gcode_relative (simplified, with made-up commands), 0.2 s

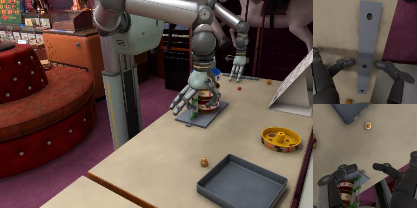R 594 -342 975, -2 -1 -100, -65 -76 2, 34, tips 0 -26 129, 23 102 129, 0 25 130, -23 102 129. L 464 497 802, 0 0 -100, -1 100 0, 43, tips 0 31 129, 23 -103 129, 0 -30 131, -23 -100 131. Base. Camera 942 -1075 1385, -54 73 -43, 82 57 -6

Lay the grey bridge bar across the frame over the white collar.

T1 G91 G1 X0.0 Y0.0 Z0.0 A0.0 B0.0 C0.0 S33.8
T2 G91 G1 X-0.8 Y-0.2 Z-2.7 A0.0 B0.0 C0.0 S43.4
